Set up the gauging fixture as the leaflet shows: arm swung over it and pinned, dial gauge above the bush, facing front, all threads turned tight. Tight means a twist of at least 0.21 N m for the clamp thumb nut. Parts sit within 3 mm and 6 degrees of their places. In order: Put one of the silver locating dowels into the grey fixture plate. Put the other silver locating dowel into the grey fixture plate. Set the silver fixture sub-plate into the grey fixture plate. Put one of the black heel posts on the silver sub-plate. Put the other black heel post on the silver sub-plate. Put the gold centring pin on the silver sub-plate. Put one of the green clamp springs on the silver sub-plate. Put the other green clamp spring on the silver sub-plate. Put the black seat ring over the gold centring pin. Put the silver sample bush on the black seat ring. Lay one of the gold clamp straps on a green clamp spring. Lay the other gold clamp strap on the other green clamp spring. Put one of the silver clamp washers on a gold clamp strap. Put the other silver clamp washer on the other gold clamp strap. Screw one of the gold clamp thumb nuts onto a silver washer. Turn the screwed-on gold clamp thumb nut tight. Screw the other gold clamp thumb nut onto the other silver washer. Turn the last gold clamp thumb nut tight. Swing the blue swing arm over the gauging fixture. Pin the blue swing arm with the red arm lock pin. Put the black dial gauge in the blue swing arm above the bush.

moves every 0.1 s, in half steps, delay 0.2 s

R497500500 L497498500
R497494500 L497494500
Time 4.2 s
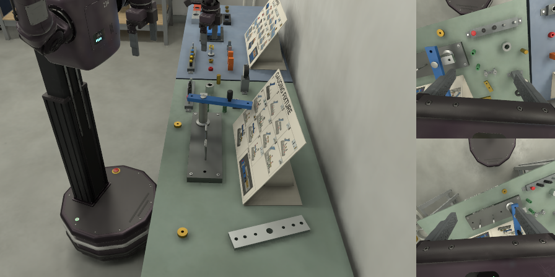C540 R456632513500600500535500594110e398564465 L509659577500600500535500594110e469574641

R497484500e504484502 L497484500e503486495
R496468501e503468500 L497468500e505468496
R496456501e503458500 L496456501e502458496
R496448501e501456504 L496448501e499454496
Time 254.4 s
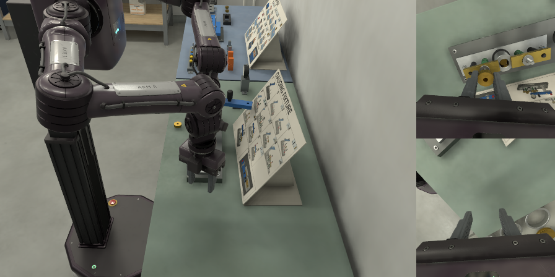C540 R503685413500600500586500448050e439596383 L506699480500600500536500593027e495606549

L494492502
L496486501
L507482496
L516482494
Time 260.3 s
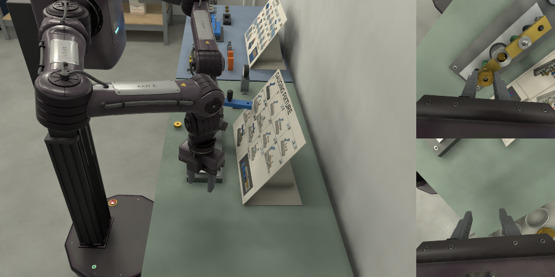C540 R502685413500600500586500448050e439595383 L506702480500600500587500549027e495602547

L497498503500612500500
L497498503500612500500
L497498503500610500500e496480483
L497498503500610500500e497494490
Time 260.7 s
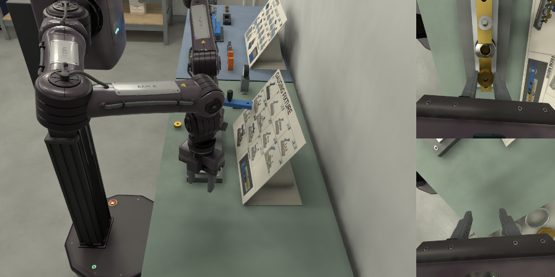C540 R502685413500600500586500448050e439595383 L506702480500600500594500466027e494595544

L497498503500612500500e498504494
L497498503500612500500e499510496
L497498503500610500500e498506494
L497498503500610500500e498500491
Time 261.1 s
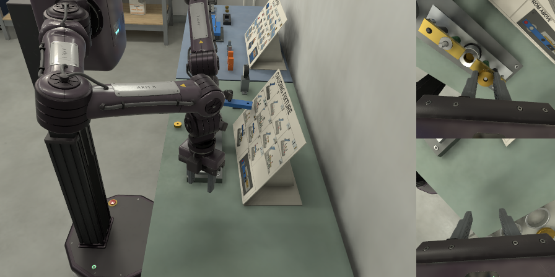C540 R502684413500600500586500448050e439595383 L506702480500600500537500407027e494594543

L497498503500612500500e498498491
Re505502503 L497498503500612500500e499504496
L497498503500612500500e499508496
L497498503500610500500e499508496
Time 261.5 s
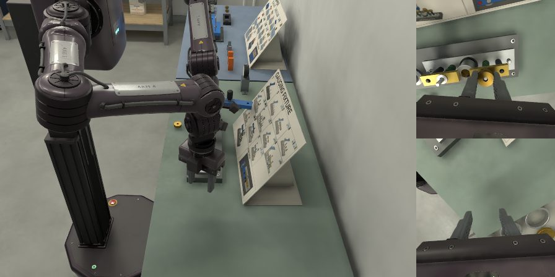C540 R502685413500600500586500448050e439596383 L506702480500600500454500411027e494594543

L497498503500610500500e498500491
L497498503500612500500e498498491
L497498503500612500500e501506494
L497498503500612500500e500508497
